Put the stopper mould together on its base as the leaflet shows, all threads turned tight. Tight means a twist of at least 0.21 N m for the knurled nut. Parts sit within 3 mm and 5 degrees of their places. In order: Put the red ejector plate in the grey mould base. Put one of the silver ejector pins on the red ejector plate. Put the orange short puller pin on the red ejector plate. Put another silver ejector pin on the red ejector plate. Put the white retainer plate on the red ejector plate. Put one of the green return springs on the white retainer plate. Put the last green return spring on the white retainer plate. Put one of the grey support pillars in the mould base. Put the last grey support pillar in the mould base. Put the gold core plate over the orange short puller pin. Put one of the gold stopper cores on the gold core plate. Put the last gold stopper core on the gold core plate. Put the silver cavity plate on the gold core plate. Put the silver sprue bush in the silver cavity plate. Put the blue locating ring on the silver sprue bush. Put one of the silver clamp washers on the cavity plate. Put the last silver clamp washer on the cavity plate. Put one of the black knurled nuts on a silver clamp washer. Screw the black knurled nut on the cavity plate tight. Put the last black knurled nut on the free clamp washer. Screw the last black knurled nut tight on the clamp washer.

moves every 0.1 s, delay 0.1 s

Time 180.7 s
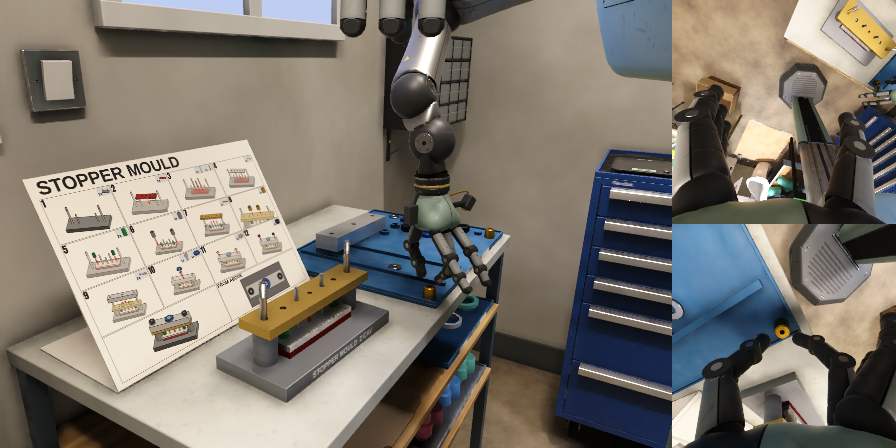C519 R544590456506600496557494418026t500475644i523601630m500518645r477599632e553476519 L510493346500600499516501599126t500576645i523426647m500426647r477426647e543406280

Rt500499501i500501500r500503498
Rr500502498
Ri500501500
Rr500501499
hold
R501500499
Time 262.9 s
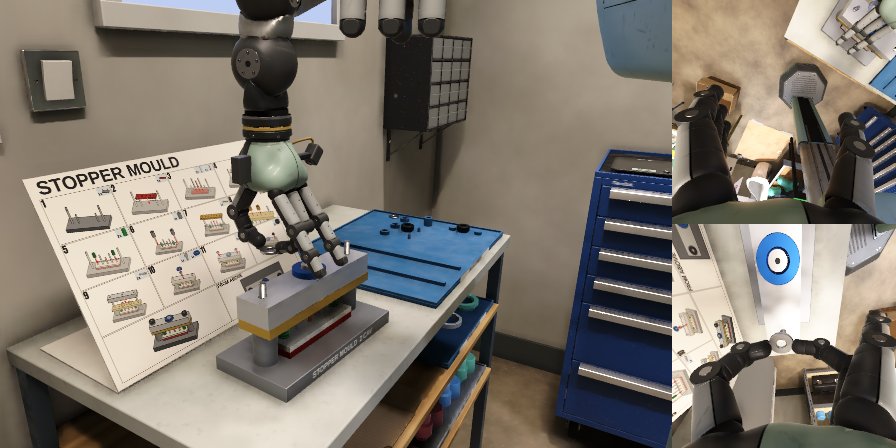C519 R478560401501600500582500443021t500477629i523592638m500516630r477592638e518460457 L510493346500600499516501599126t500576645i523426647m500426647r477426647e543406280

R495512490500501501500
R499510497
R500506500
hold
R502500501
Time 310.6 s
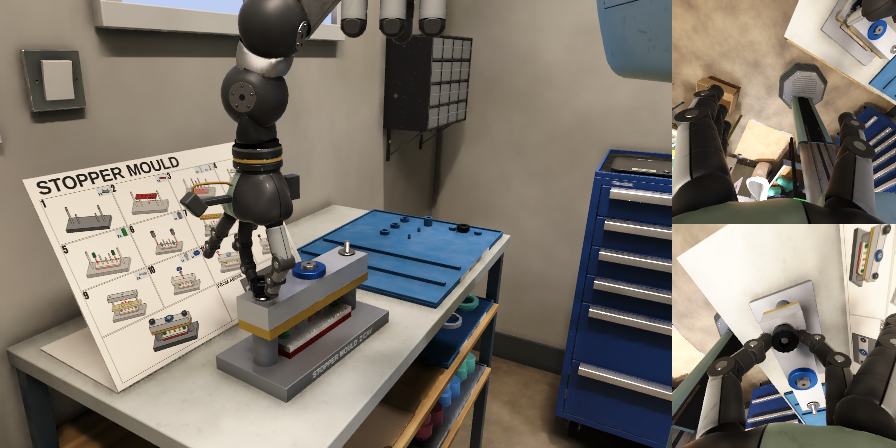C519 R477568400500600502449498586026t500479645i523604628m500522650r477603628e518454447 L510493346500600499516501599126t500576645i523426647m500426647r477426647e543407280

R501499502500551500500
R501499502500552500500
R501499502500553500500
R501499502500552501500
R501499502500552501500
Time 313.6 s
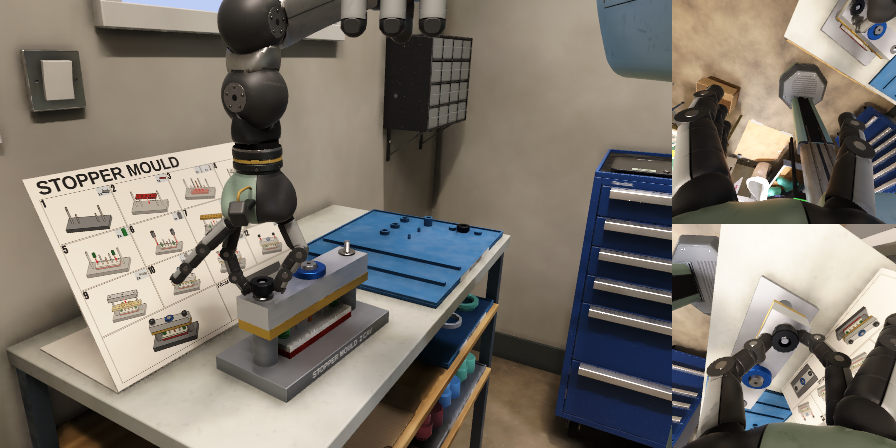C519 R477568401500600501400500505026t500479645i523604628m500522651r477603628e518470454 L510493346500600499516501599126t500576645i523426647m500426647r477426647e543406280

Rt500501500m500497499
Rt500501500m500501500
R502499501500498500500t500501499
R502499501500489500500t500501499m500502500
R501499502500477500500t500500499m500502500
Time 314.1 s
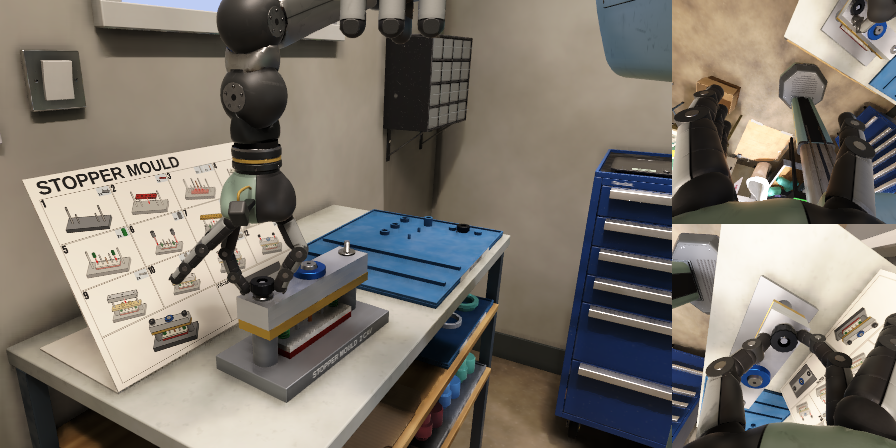C519 R477568401500600501400500497030t500476645i523604628m500523651r477603628e518469454 L510493346500600499516501599126t500576645i523426647m500426647r477426647e543406280

R501499501500464500500t500498500m500503500
R501499501500453500500t500494499m500505498
R501499501500448500500t500489499i500499501m500506497e499486494
R502499501500448500500t500490500m500505497r500499501
R502499500500448499500t500494500m500503498
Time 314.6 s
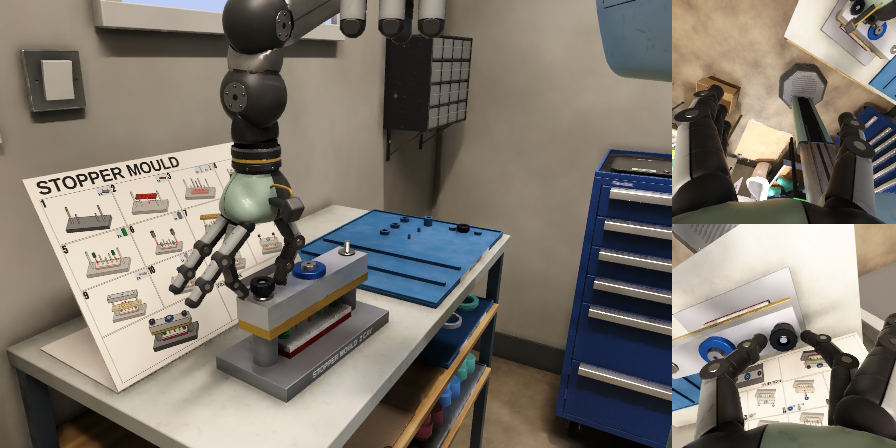C519 R477568401500600502437501422044t500467645i523603629m500529648r477603628e518463452 L510493346500600499516501599126t500576645i523426647m500426647r477426647e543406280

R502499500500448499500t500499500m500501499e500485489
R502499501500448500500t500502500m500499499
R502499501500448500500t500503500
R501499501500448500500t500503500
R501498501499448500500e500498499
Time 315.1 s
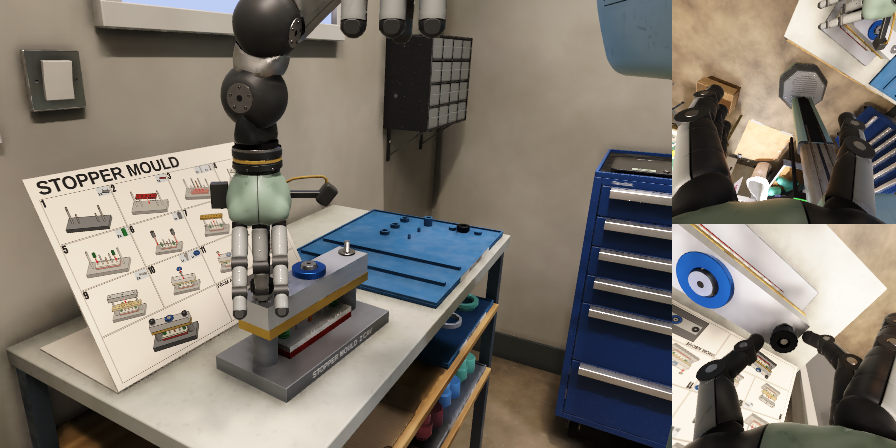C519 R477568401500600502531502405044t500468645i523603629m500529646r477603629e518455448 L510493346500600499516501599126t500576645i523426647m500426647r477426647e543406280

R502499501500448499500e499505500
R501500502500448500500e500503499
R501500501500448500500e499501498
R501498501500448500500e500501498
R502499500500448500500e499501498
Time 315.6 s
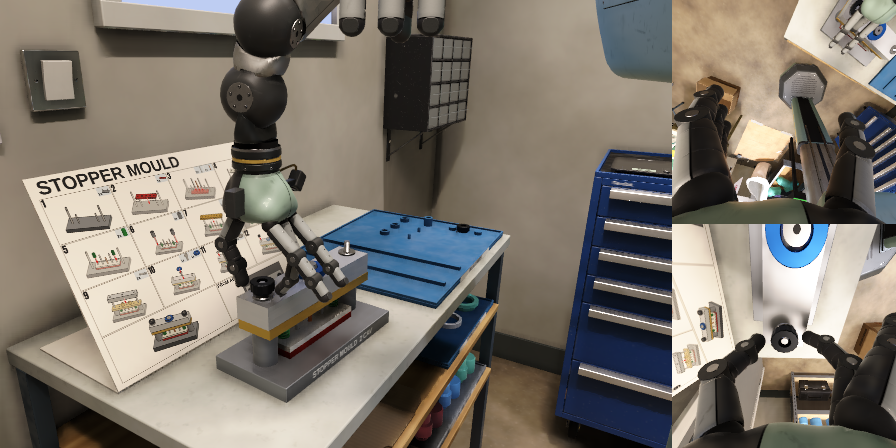C519 R477568401500600502597500475043t500469645i523603629m500529646r477603629e518455448 L510493346500600499516501599126t500576645i523426647m500426647r477426647e543406280

R502499501500448500500e500500498
R501499501500448500500e501502497
R501499501500448500500e500501498
R501499501500448500500e500501498
R502499501500448500500e500500498
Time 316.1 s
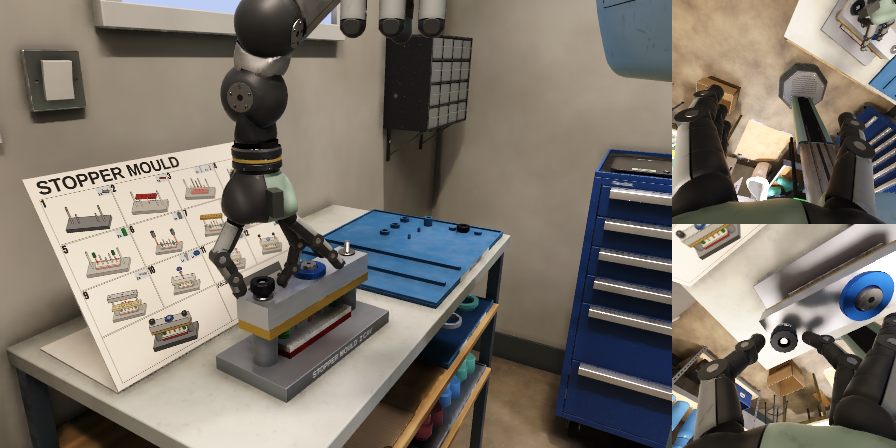C519 R477568401500600502574499568043t500469645i523603629m500529646r477603629e518455448 L510493346500600499516501599126t500576645i523426647m500426647r477426647e543406280

R502499501500448499500e500504498
R501499501500448499500e499504498
R501500501500448500500e500503498
R502499500499448500500e499501500
R502499501499448500500e500497498
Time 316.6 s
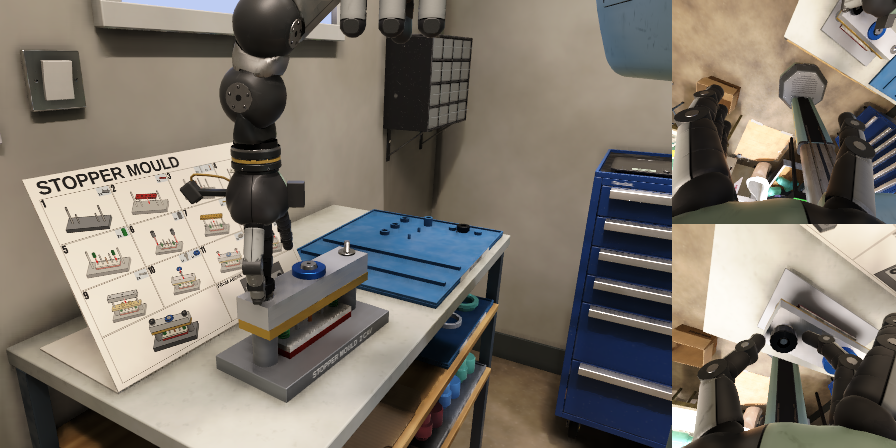C519 R477568401500600501483499598043t500469645i523603629m500529646r477603629e518455448 L510493346500600499516501599126t500576645i523426647m500426647r477426647e543406280

R501499501500449500500 Le498501501
R501499501500456500500
R502499501500467500500
R501498501500482500500
R502500501500494500500
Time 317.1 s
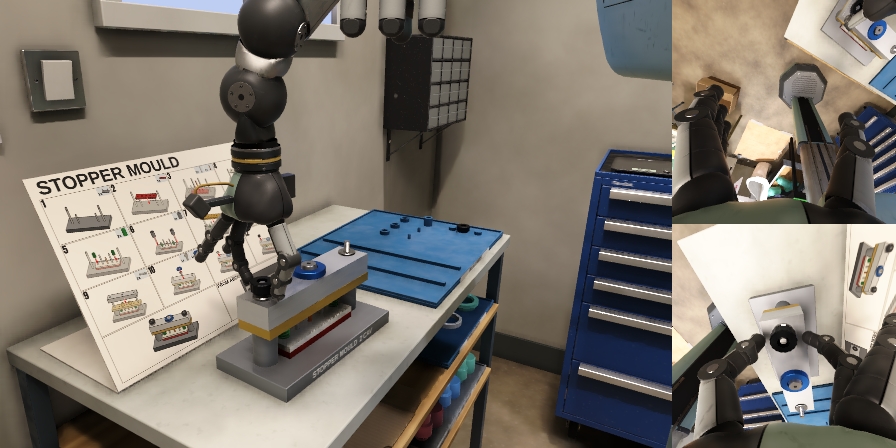C519 R477568401500600502423499564043t500469645i523603629m500529646r477603629e518451445 L510493346500600499516501599126t500576645i523426647m500426647r477426647e543406280

hold
hold
Rt500510500i500501499m500492502r500501499
hold
Rm500492502
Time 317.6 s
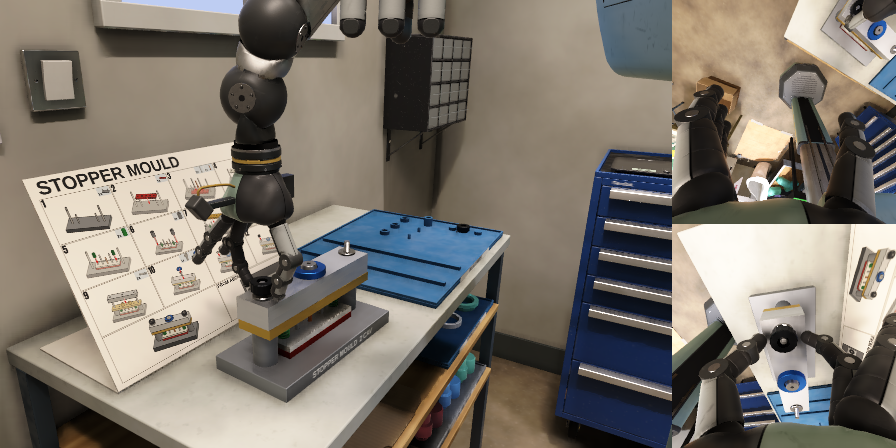C519 R477568401500600502423499564032t500475645i523603628m500524648r477603629e518451445 L510493346500600499516501599126t500576645i523426647m500426647r477426647e543406280

Rm500489500
Rt500506500m500488499
R502499501t500508499m500486497
Rt500511498m500487497
Rt500512497
Rt500514496
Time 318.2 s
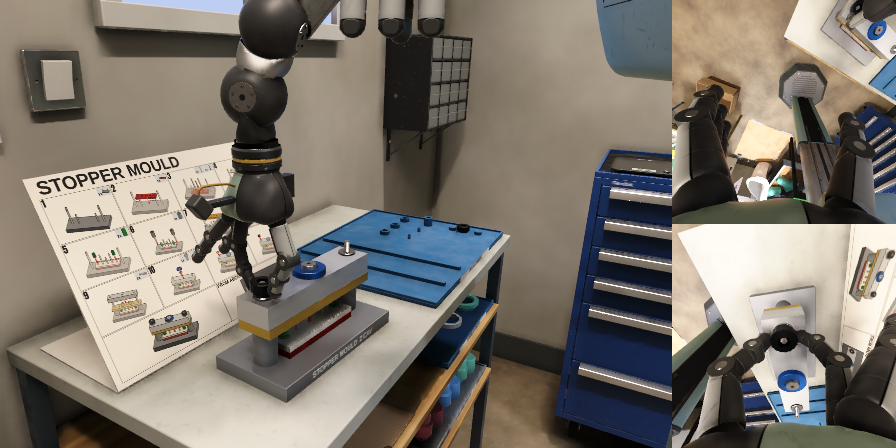C519 R477568401500600502423499564026t500478646i523604628m500522650r477603628e518451445 L510493346500600499516501599126t500576645i523426647m500426647r477426647e543406280

Rt500514495
hold
hold
R500500502500511500500
R500499502500524500500
R500499502500538500500
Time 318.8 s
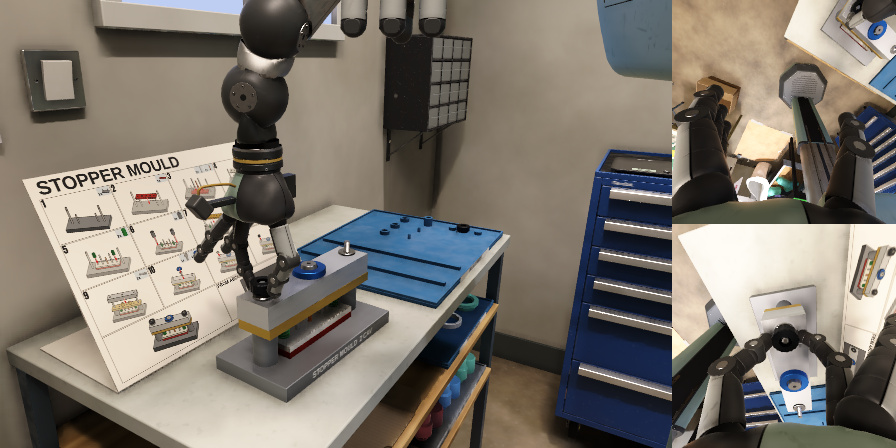C519 R477568400500600502431499572026t500479645i523604628m500523650r477603628e518452446 L511493346500600499516501599126t500576645i523426647m500426647r477426647e543406280

R500500502500548500500
R501499502500552501500
R501499503500552501500
R501500503499552500500
R501499503499553500500
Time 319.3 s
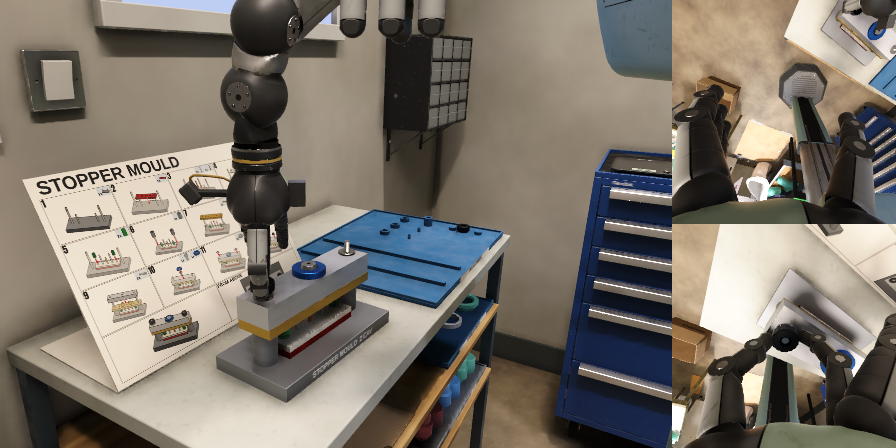C519 R477568400500600502515498599026t500479645i523604628m500523650r477603628e517461451 L510493346500600499516501599126t500576645i523426647m500426647r477426647e543406280

R502499503500552500500
R502499503500552500500
R502499502500553501500
R502499502501552501500e501505498
R502499502500552500500e500499497
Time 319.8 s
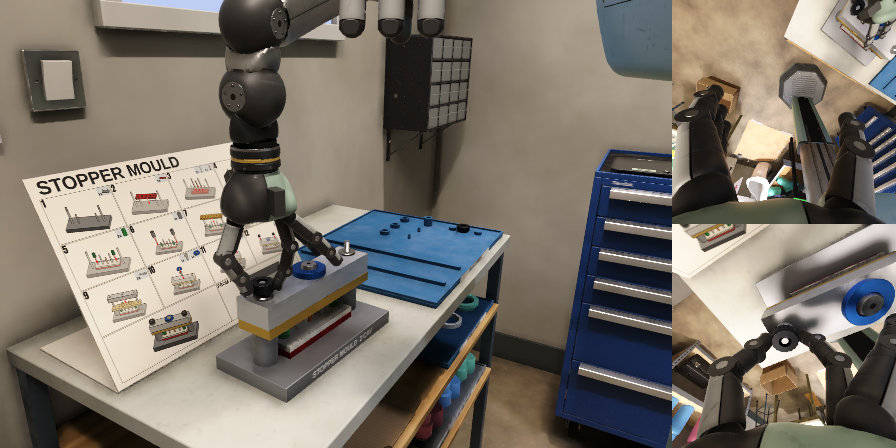C519 R476568400500600501591500540026t500479645i523604628m500522650r477603628e518467453 L510493346500600499516501599126t500576645i523426647m500426647r477426647e543406280

R502499502500552500500e501500499
R502499502500553500500e500501498
R503499501500553501500e499500497
R503499501500552501500e500502499
R502499501500552500500e501501498
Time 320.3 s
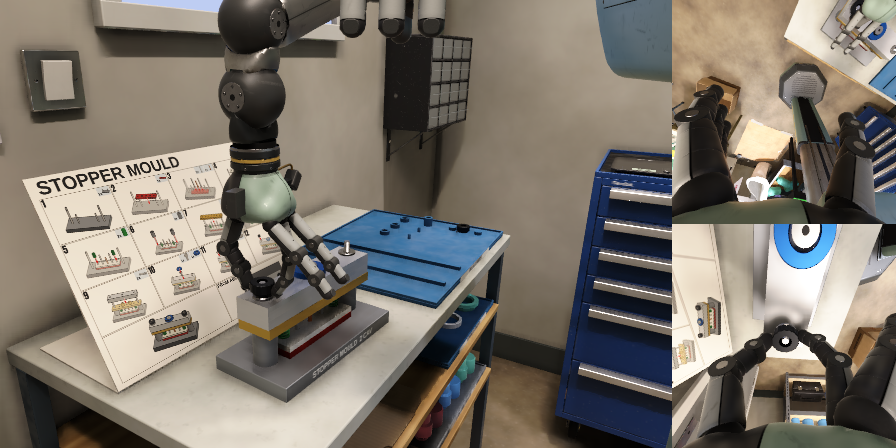C519 R477568401500600502583501445026t500479645i523604628m500523650r477603628e518467453 L510493346500600499516501599126t500576645i523426647m500426647r477426647e543406280

R502499501500552500500e499499495
R502499500500552501500e500501498
R502499500500552501500e499501497
R502499500500553500500e501501498
R501499500500552500500e500501496
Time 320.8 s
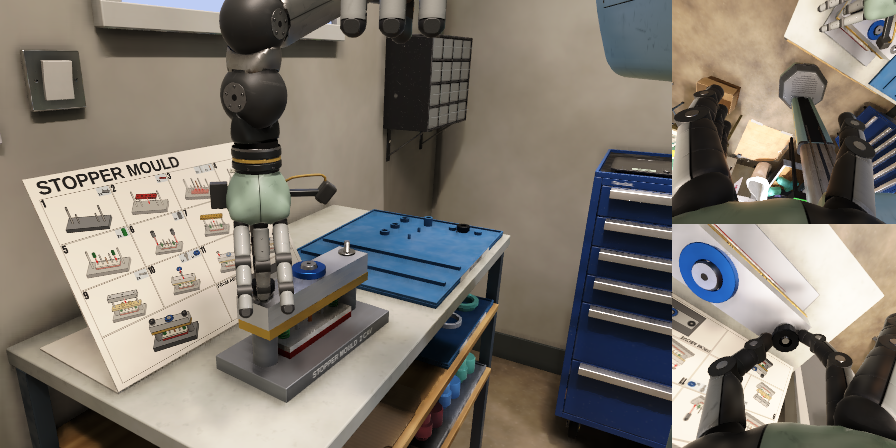C519 R477568401500600501499501400026t500479645i523604628m500523650r477603628e518467453 L510493346500600499516501599126t500576645i523426647m500426647r477426647e543406280

R501499500500553501500e499498496
R501498500501552501500
R501498500500552500500e500502498
R500499501500553500500e500499497
R500499501500551500500e500501497
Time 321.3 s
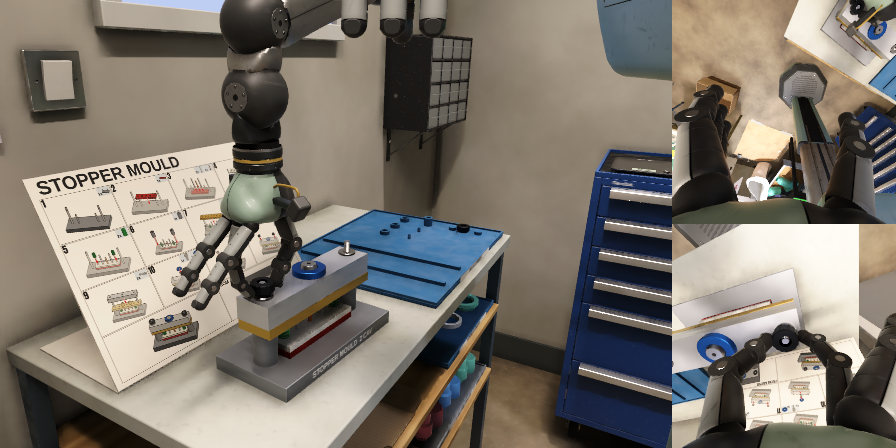C519 R477568401500600501415501447026t500479645i523604628m500523650r477603628e518467453 L510493346500600499516501599126t500576645i523426647m500426647r477426647e543407280

R500498501500544501500
R500499501501533501500
R500499501500519500500
hold
R500498502500501500500
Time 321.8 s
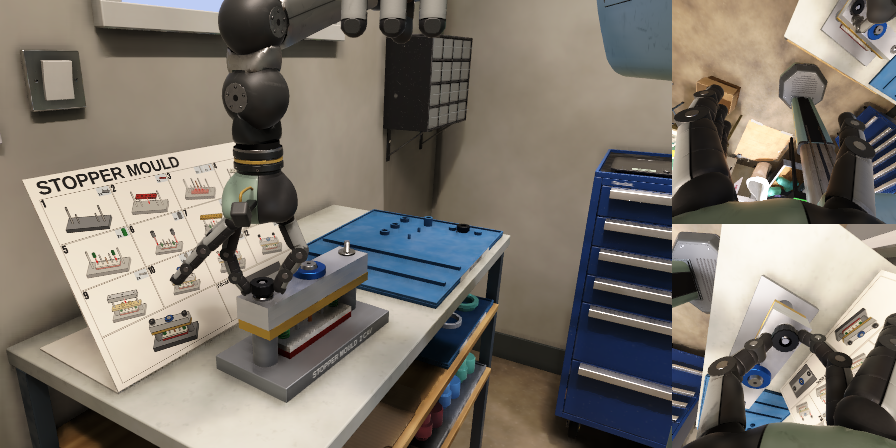C519 R477569400500600501400500505026t500479645i523604628m500523650r477603628e518470454 L510493346500600499516501599126t500576645i523426647m500426647r477426647e543406280

hold
Rt500500499m500489498
Rt500500499m500496499
Rt500501500m500501500
R501499501t500502500
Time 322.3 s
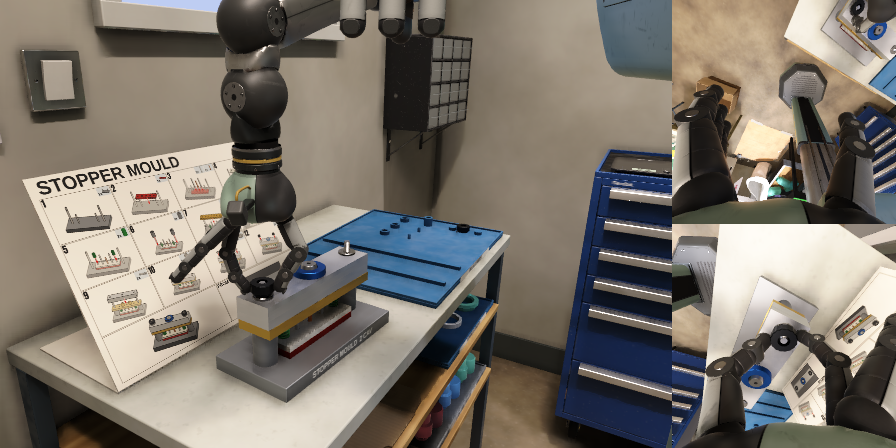C519 R477568401500600501400500506029t500476646i523604628m500522650r477603628e518470454 L510493346500600499516501599126t500576645i523426647m500426647r477426647e543406280

R501499501500498500500t500501500m500502500
R501499501500489500500m500502500
R501499501500477500500t500498499m500504499
R501499501500463500500t500495499m500505498e499490496
R501499501500453500500t500491499i500499501m500506498r500499501
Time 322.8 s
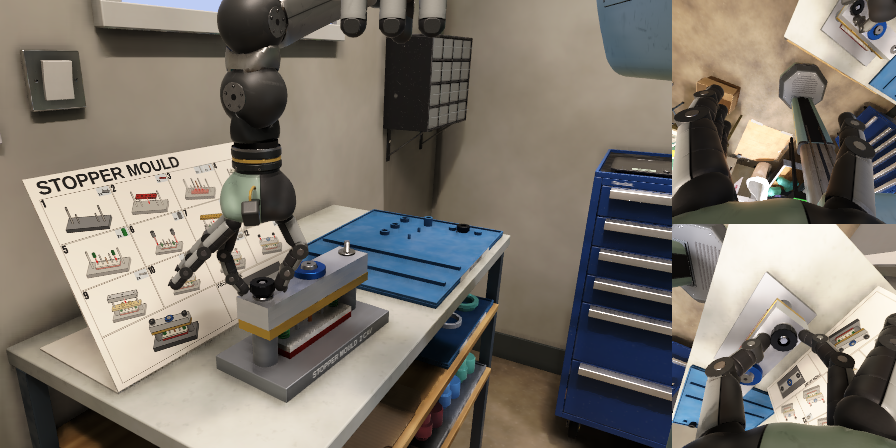C519 R477568401500600502404500472035t500474645i523604628m500527650r477603628e518467453 L510493346500600499516501599126t500576645i523426647m500426647r477426647e543406280

R502499501500448500500t500490499m500505497e498484493
R502499500500448500500t500495500m500502498
R502499501500448500500t500499500m500500499
R502499501500448499500t500502500
R501499501500448499500t500503500m500499500e499485489
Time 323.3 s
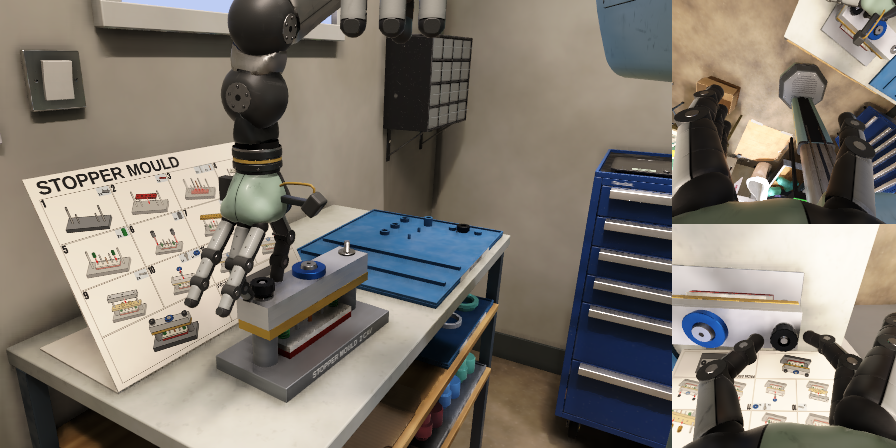C519 R477568401500600502471502404045t500467645i523603629m500530647r477603629e517460450 L510493346500600499516501599126t500576645i523426647m500426647r477426647e543407280

R501499501500447500500t500502500
R501499501500447500500e499494495
R502499501500448500500e500500498
R501499502500448500500e499502500
R501499501500448499500e499504498
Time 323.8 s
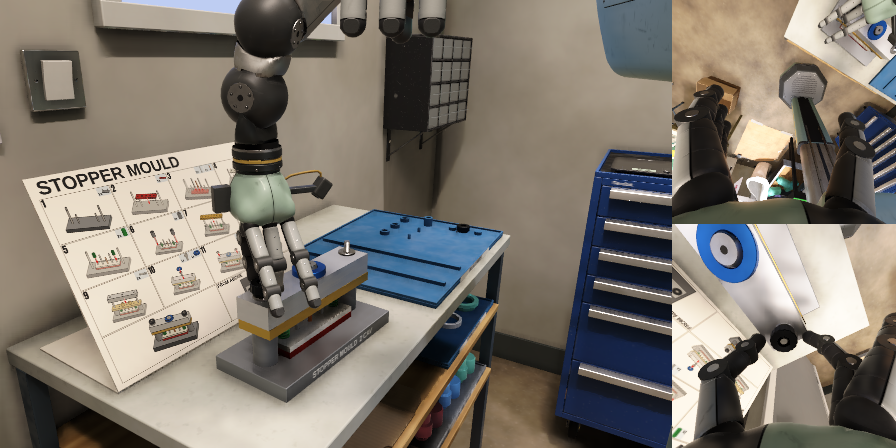C519 R477568401500600502565502424043t500469645i523603629m500529647r477603629e518455448 L510493346500600499516501599126t500576645i523426647m500426647r477426647e543406280

R501499501500448499500e500503497
R502499500499447500500e501501499
R502499500499448500500e500500499
R502499501500448500500e499502499
R501498501500448500500e499501498
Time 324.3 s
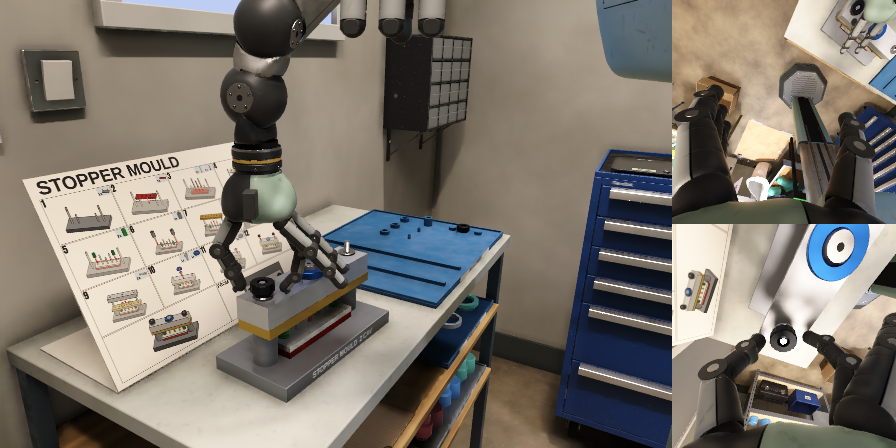C519 R477568401500600501599500514043t500469645i523603629m500529647r477603629e518455448 L510493346500600499516501599126t500576645i523426647m500426647r477426647e543406280

R502500501500448500500e500500497
R501499501500448500500e499501498
R501499501500448500500e499502499
R501499501500448500500e500500497
R502499501500448500500e500501498
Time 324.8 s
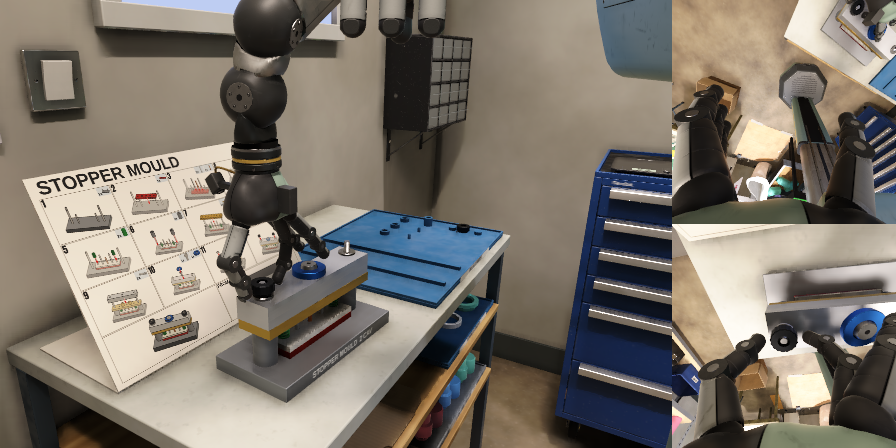C519 R477568401500600502542499591043t500469645i523603629m500529647r477603629e518455448 L510493346500600499516501599126t500576645i523426647m500426647r477426647e543406280

R502499501500448500500e501503498
R502499501500448500500e500502499
R501499501500448500500
R501499501500449500500
R502499500500456499500
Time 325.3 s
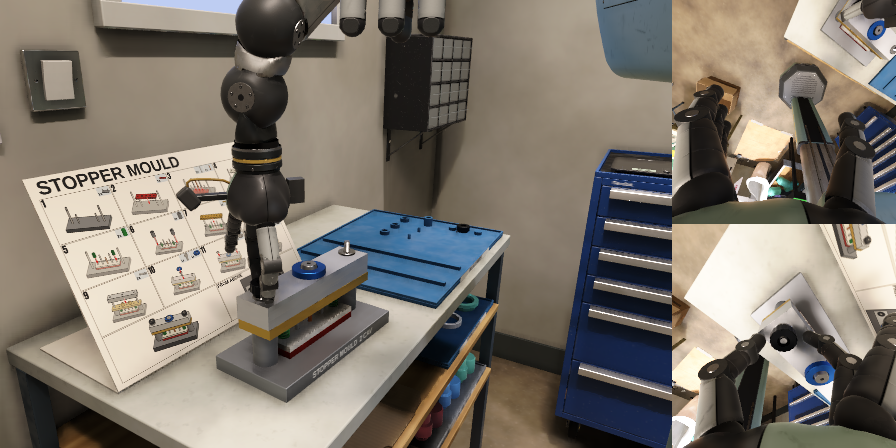C519 R477568401500600502447498585043t500469645i523603629m500529647r477603629e518452446 L510493346500600499516501599126t500576645i523426647m500426647r477426647e543407280

R502499501500467499500
R501499501499482500500
hold
R501499502500499500500
hold
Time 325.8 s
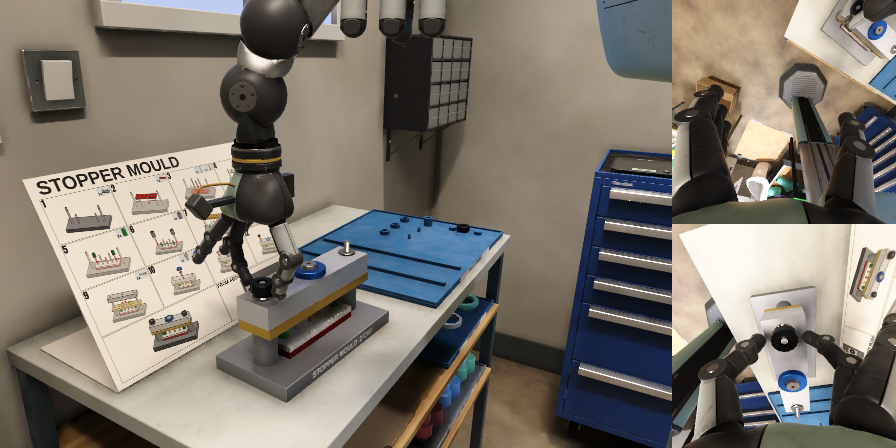C519 R477568401500600501423499564043t500469645i523603629m500529647r477603629e518450444 L510493346500600499516501599126t500576645i523426647m500426647r477426647e543407280

hold
Rt500509500i500501499m500492500r500501499
Rt500510500m500492502
Rm500492502
Rm500490500
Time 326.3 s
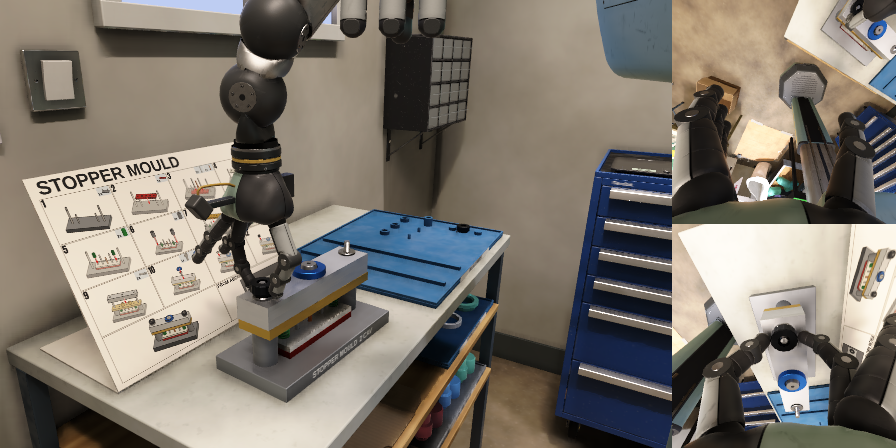C519 R477568401500600502423499564030t500476645i523604628m500523649r477603628e518450444 L510493346500600499516501599126t500576645i523426647m500426647r477426647e543407280

Rt500505500m500488499
Rt500507499m500487498
Rt500509498
Rt500512497
Rt500513496
Rt500515495
hold
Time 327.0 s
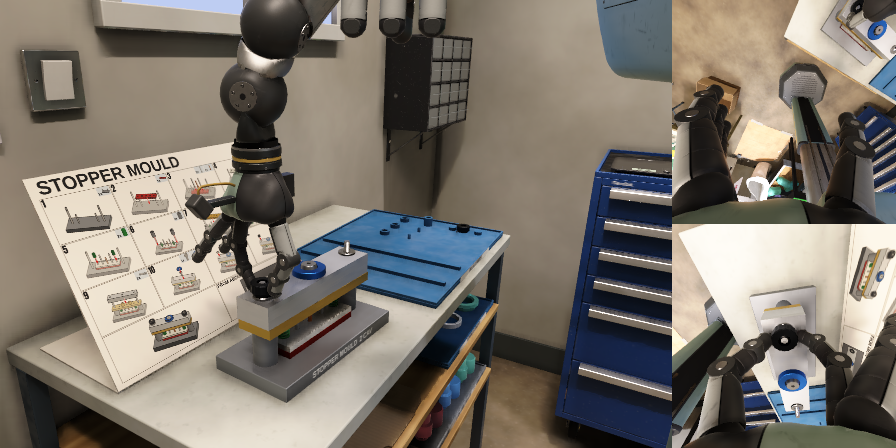C519 R477568401500600502423499564027t500478646i523604628m500523650r477603628e518450444 L511493346500600499516501599126t500576645i523426647m500426647r477426647e543407280

hold
R501500502500511500500
R501500502500524500500
R500500502500538500500
R500500502500548501500
R501500502500551501500
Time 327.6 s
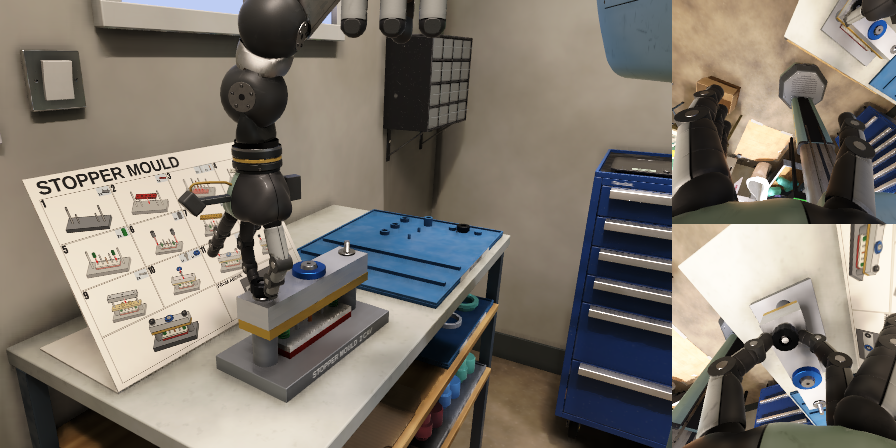C519 R477568400500600502457498590026t500479645i523604628m500523650r477603628e518454447 L510493346500600499516501599126t500576645i523426647m500426647r477426647e543407280

R501500503500552500500
R501500503500552500500
R501499503500553501500
R501499503500553501500
R502500503500552500500
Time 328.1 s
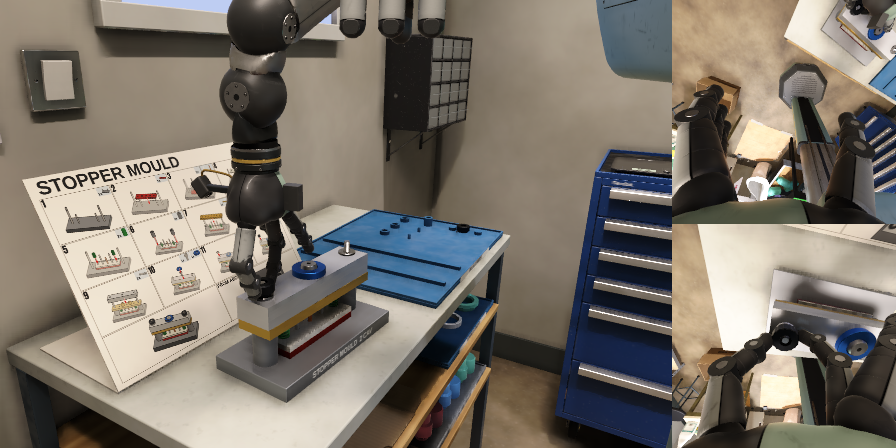C519 R477568400500600502552499585026t500479645i523604628m500523650r477603628e518463452 L510493346500600499516501599126t500576645i523426647m500426647r477426647e543407280

R502499503500552500500
R502499503500552500500e501510501
R502500502500553500500e502504500
R503499502500552501500e499503498
R503499502500552501500e499499498
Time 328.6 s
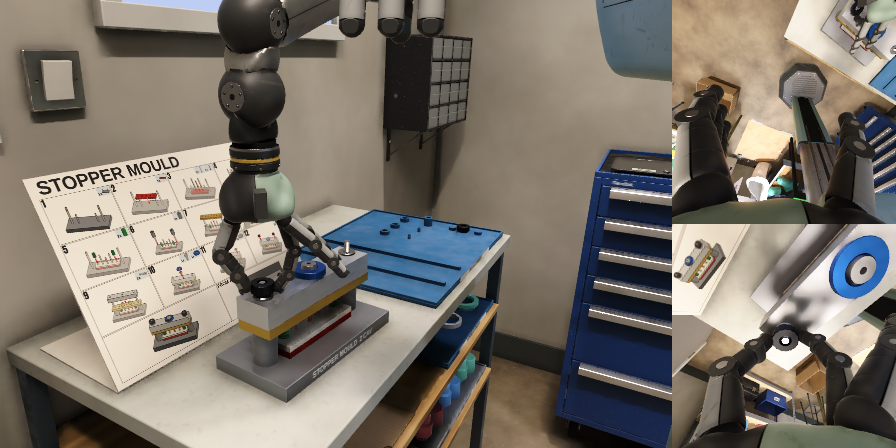C519 R476568401500600501600500503026t500479645i523604628m500523650r477603628e518467453 L510493346500600499516501599126t500576645i523426647m500426647r477426647e543406280

R503499502500552500500e500501498
R503499501500552500500e500502497
R503499501500553500500e500501497
R503499500500552501500e499500496
R502499500500552501500e499500496
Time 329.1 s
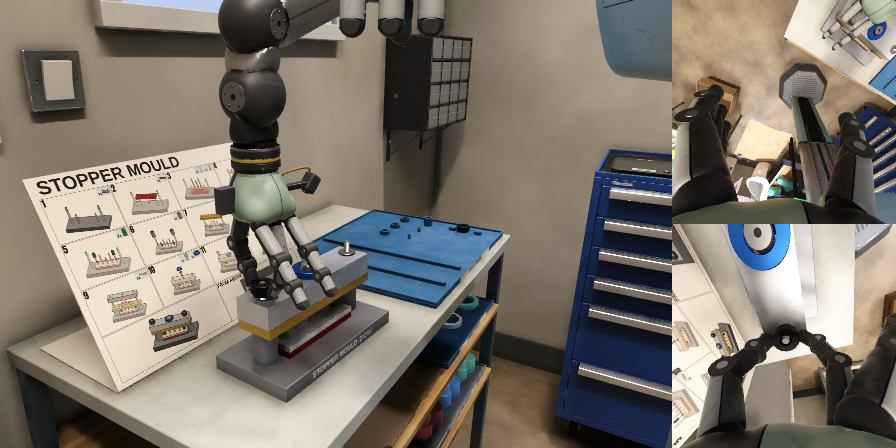C519 R477568401500600502556501417026t500480645i523604628m500523651r477603628e518467453 L510493346500600499516501599126t500576645i523426647m500426647r477426647e543406280

R502499500500552500500e500500496
R502499500500552500500e501504498
R502499500500552501500e499502497
R501499500500552501500e499498496
R501499500500552501500e499500496
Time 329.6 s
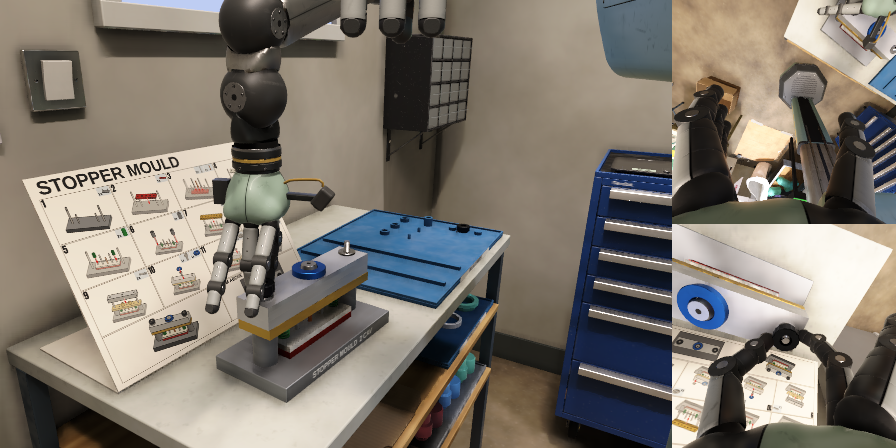C519 R477568401500600502462502408026t500479645i523604628m500523651r477603628e518467453 L510493346500600499516501599126t500576645i523426647m500426647r477426647e543406280

R501499500500552500500e501501498
R500499500500553500500e501502497
R500499500500551501500e499501496
R500499500500544501500
R499499501500533500500
